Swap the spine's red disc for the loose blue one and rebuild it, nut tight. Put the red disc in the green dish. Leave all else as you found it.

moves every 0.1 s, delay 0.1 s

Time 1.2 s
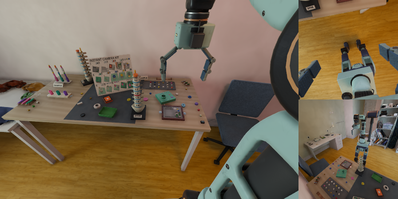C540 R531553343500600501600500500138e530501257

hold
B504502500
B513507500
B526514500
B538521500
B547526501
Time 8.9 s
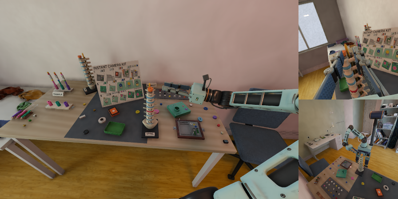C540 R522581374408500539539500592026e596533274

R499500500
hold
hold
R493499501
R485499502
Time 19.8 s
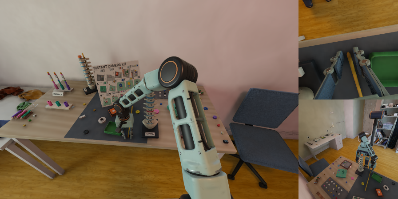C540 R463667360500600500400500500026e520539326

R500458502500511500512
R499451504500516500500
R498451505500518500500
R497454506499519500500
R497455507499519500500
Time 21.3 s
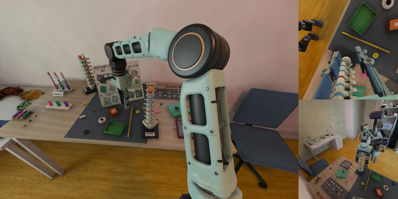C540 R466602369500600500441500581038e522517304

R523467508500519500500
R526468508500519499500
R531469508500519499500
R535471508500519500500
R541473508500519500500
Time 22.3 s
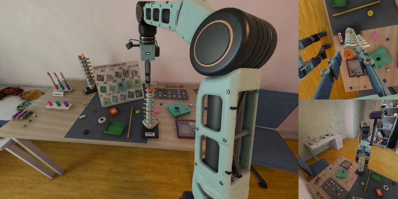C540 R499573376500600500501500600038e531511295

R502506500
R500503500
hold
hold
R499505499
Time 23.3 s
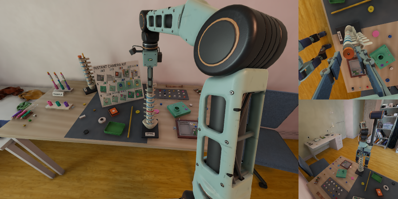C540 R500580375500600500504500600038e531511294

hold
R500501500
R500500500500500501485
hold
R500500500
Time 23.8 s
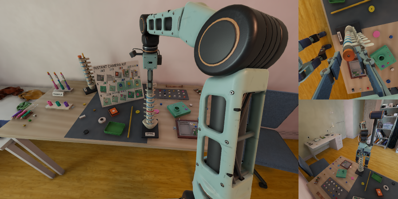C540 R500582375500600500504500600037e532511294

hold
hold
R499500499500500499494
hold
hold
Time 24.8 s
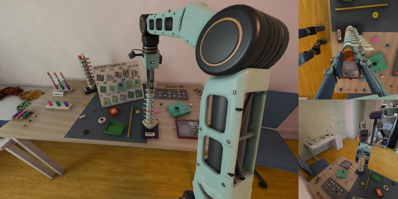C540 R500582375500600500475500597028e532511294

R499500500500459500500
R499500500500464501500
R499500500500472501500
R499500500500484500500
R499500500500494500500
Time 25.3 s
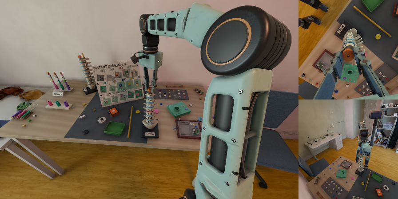C540 R500582375500600500420500560028e535511295

hold
hold
R499500500500515500510
R499500500500532500500
R499500500500544500500
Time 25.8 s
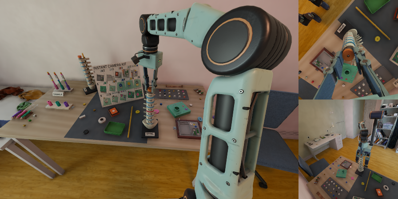C540 R500582375500600500422500563029e535511295

R501500500500552500500
R501499500500555500500
R500500500500557500500
R500500500500556499500
R500500500500556499500e496499499
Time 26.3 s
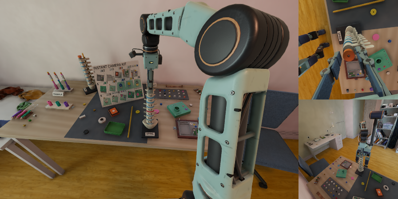C540 R500582375500600500505500600038e531510293

R500500500500555500500
R501500500500556500500
R500500500500556500500
R500500500500555499500
R500500500500555499500
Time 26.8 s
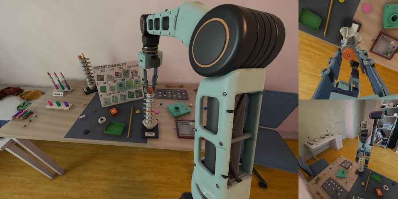C540 R500582375500600500589500546038e528510292

R500500500501555499500
R500500500501556500500
R500500500500556500500
R500500500500556500500
R499501500500556500500
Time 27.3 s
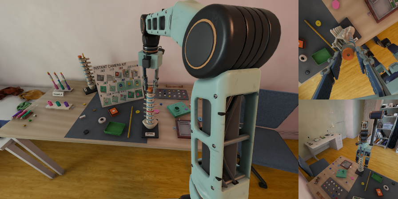C540 R500582375500600500585500447038e525510291

R500500500500556499500
R501500500500556499500
R500500500501556500500
R500500500501554500500
R500500500500547500500
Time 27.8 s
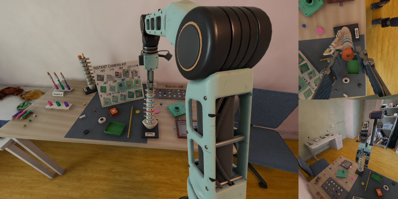C540 R500582375500600500508500400038e521510290

R500500500500535500486
R500500500500507500500
R500500500500478500500
R499500499499458500500
R499500499500448500500
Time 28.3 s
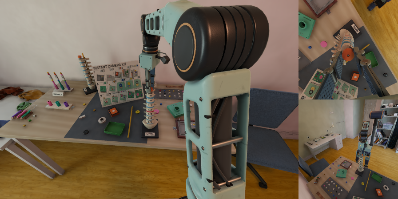C540 R500582376500600500464500407028e520510290

R499500499500444500495
R499500499499444500500
R499500499499444501500
R499500499499444501500
R499500500499444500500
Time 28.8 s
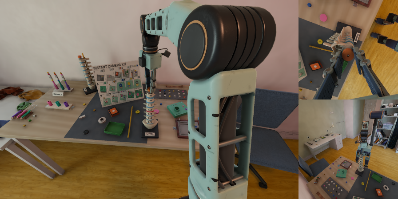C540 R500582375500600501560500420027e523509291

R499500500499444500500e509502504
R499500500499444500500
R499500500499444500500
R499500500499444500500
R499500500499444500500
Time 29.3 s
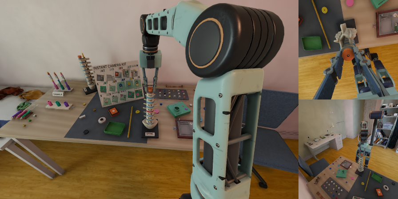C540 R500582375500600500599500511027e527510292

R499500500499444500500
R499500500499445501500
R498499500500444501500
R498499499500444501500
R498499499499443501500
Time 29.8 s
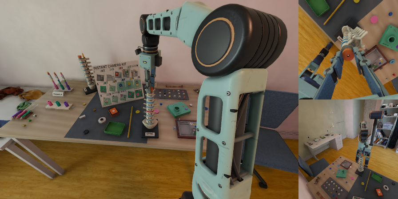C540 R501582375501600500542499591027e530510293

R498499499499443501500
R498499499499445501500
R498499499499445501500
R498499499499452501500
R498499499499462501500
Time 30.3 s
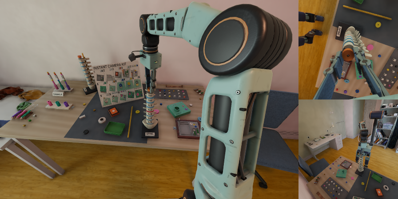C540 R501582375500600501443500582027e534511294

R498499499499478500500
R498499499499492500500
hold
hold
R499500500500500500500
hold
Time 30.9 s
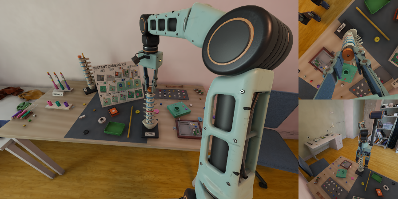C540 R500582375500600501417500556027e535511295

hold
hold
R500500500500500500500
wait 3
R499500499499516500510
R499499499499532500500
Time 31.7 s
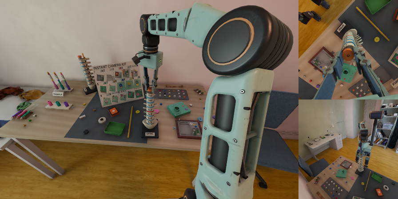C540 R501582376500600501418500557028e536511295

R499499499500545500500
R500500500500552500500
R500500500500555499500
R500500501500556499500
R500500500500556500500
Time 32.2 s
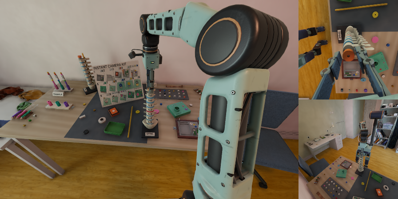C540 R500582375500600500493500600037e532511294

R500500500500556500500
R500500500500556499500
R500500500500556499500
R500500500501556500500
R500500500501555500500
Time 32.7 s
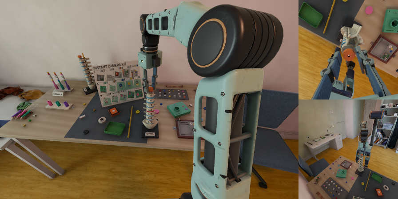C540 R500582375500600500583500555037e528510293

R500500500500556500500
R500500500500556500500
R500500500500555499500
R500500499500555499500
R500500500500556500500
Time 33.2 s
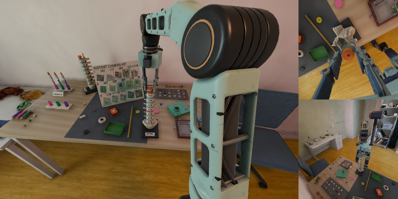C540 R500582375500600500590500457037e525510291

R500500500500556500500
R500500500500556500500
R500500500500556499500
R500500500501556499500
R500500500501555500500
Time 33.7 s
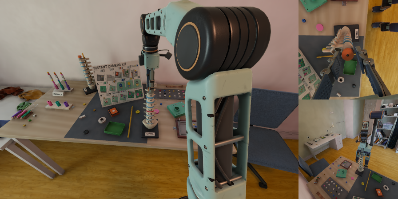C540 R500582375500600500507500400037e521510291

R500500500500547500500
R500500500500535500486
R500501500500507500500
R500500500500478500500
R499500499499458500500
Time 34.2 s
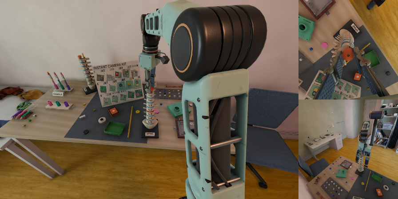C540 R500582376500600500457500410027e519510290

R500500499500448500500
R500500499500444500496
R500499499499443501500e510500503
R500499499499443501500
R500499500499444501500
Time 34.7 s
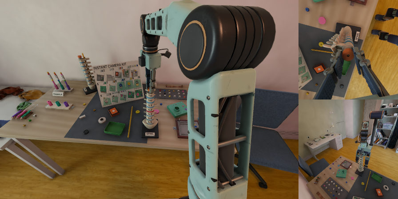C540 R500582375500600500551500414026e523510290

R499499500499444500500
R499499500499444500500
R499499500499444500500
R499499500500443500500
R499499500500444500500
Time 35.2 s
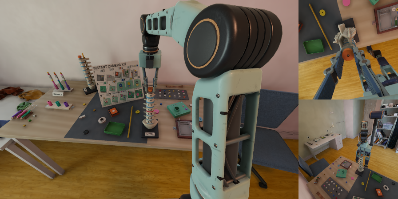C540 R500582375500600500600500500026e526510291

R499499500499444500500
R499499500499444500500
R498499500500444501500
R498499500500444501500
R498499500500444501500
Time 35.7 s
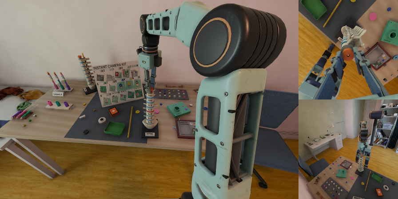C540 R501582375501600500550500586026e529510293

R498499500499444501500
R498499500499443501500
R498499499499444501500
R498499499499446501500
R498499499499452501500
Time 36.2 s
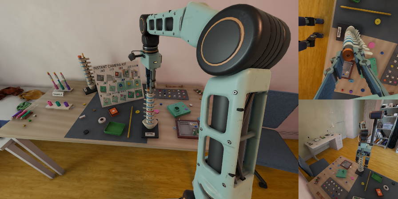C540 R501582375501600501451500587026e532511293

R498499499499462501500
R498499499499479500500
R498499499499492500500
hold
hold
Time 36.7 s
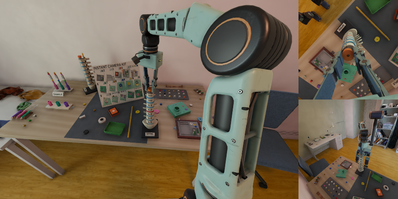C540 R501582376500600500417500556026e535511294

R498499499500516500511
R498499499500532500500
R498499499500544500500
R500500500500553500500
R501500500500556500500
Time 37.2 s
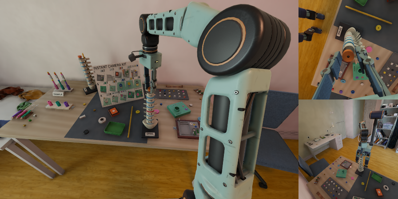C540 R500582375500600500454500589037e533511294

R501500500500556500500
R500500500500556500500
R500500500500556500500
R500500500500556500500
R500500500500556500500
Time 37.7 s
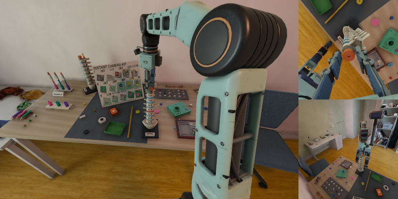C540 R500582375500600500553500585037e529510292

R500500500500556500500
R500500500500556499500
R500500500500556499500
R500500500500556500500
R500500500500556500500e498500499
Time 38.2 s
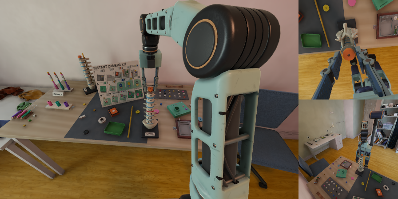C540 R500582375500600500600500496037e525510292

R500500500500555500500
R500501500500556500500
R500500500500556500500
R500500500500556499500
R500500500500556499500
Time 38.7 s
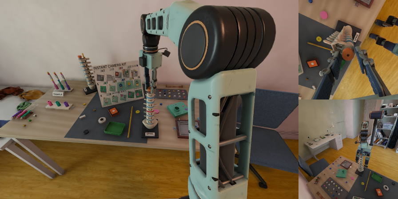C540 R500582375500600500548500412037e523510291

R500500500501556499500
R500500500501554500500
R500500500500548500500
R500500500500536500486
R500500500500507500500
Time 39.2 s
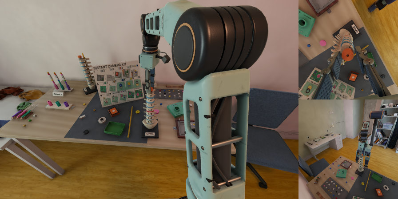C540 R500582375500600500456500410037e520510290

R500500499500478500500
R500500500500458500500
R500500499500448500500
R500500499499444500500
R500500499499444500495
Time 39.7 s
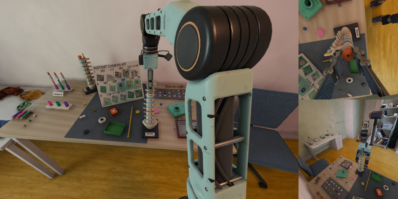C540 R500582375500600500511500401027e521509290

R500500499499444500500
R500500500499443500500
R499500500499444501500
R499500500499444501500
R499500500499444500500
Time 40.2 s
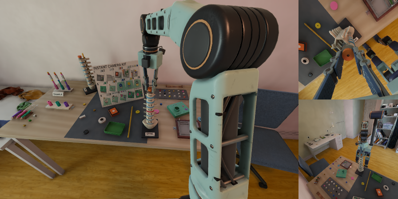C540 R500582375500600500592500460027e524510291

R499500500500444500500
R499500500500444501500
R499499500499444501500
R499499500499444501500
R499499500499444501500
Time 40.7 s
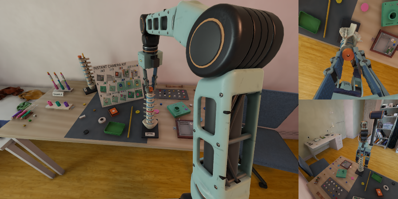C540 R501582375501600500581499559027e527510292

R498499500499445501500
R498499500499445501500e510502504
R498499500499444501500
R498499499499444501500
R498499499499444501500
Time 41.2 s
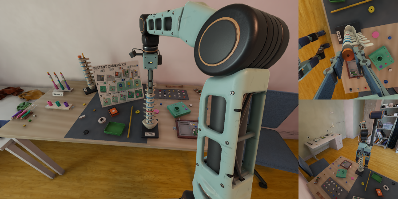C540 R501582375501600501490500600027e531510293

R498499499499445501500
R498499499499453501500
R498499499499462500500
R498499499499478500500
hold
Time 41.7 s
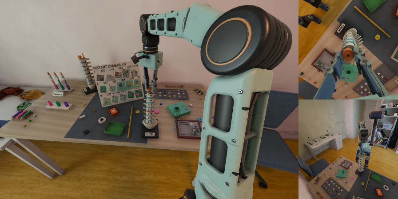C540 R501582376500600500419500559027e535511294

hold
R498499499500515500510
R498499499500531500500
R498499499500544500500
R501500500500552500500
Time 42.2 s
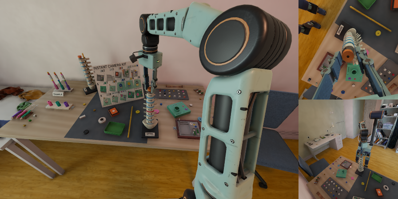C540 R500582375500600500438500578037e534511294

R501500500500555500500
R500500500500555500500
R500500500500556500500
R501500500500556500500
R500500500500556500500
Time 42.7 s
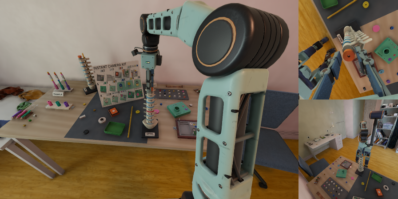C540 R500582375500600500535500594037e530510293

R500500500500555499500
R500500500500557499500
R500500500500556500500
R500500500500556500500
R500500500500556500500
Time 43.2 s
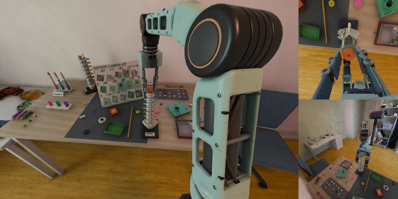C540 R500582375500600500598500517037e526510292

R500500500500556500500
R500500500500555500500
R500500500500555500500
R500500500500556499500
R500500500500556499500
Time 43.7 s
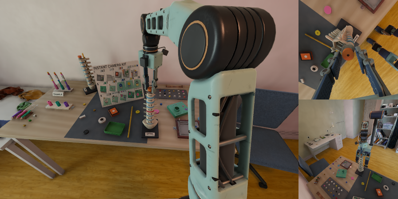C540 R500582375500600500565500424037e523510291

R500501500501556499500
R500501500501556499500
R500500500500555500500
R500500500500548500500
R500500500500535500486e500500499
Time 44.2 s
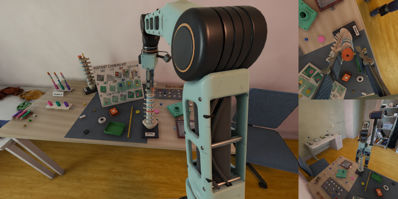C540 R500582375500600500468500405037e520510290

R500500500500506500500
R500499500500478500500
R499499499500458500500
R499499499500447500500
R499499499500444501494
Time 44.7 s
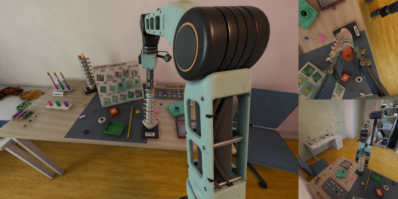C540 R500582375500600500490500400028e521510290

R499499499500444501500
R499499499499444501500
R499499499499444501500
R499499499499444500500
R499499499499444500500
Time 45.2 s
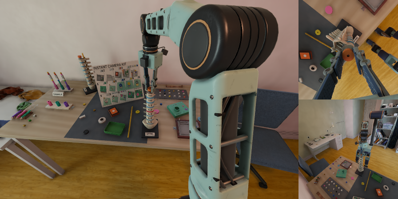C540 R500582375500600500581500442028e524509291

R499499499499444500500
R499499499499444500500
R499499500499445500500
R499498500499444500500
R499498499499444500500
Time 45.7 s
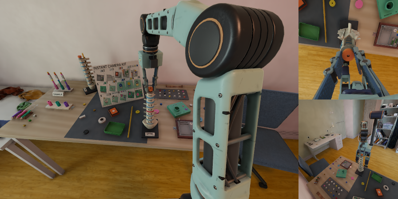C540 R500582375500600500592500540028e527510292

R499498499499443501500
R499498499499444501500
R499498499499444501500
R499498499499444501500
R499498499499444501500
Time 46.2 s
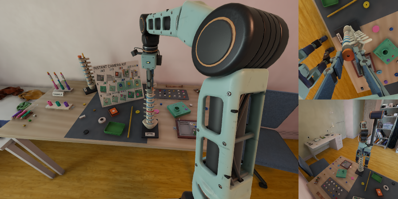C540 R501582375501600501511499599028e530510292

R499498499499444501500
R499498499499446501500e510504506
R499498499499452500500
R499498499499462500500
R499498499499479500500
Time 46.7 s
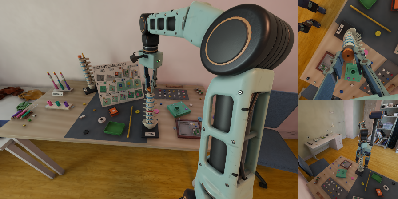C540 R500581375500600501430499571028e534511294

R499498499499492500500
hold
hold
R499498499499516500510
R499498499499532500500
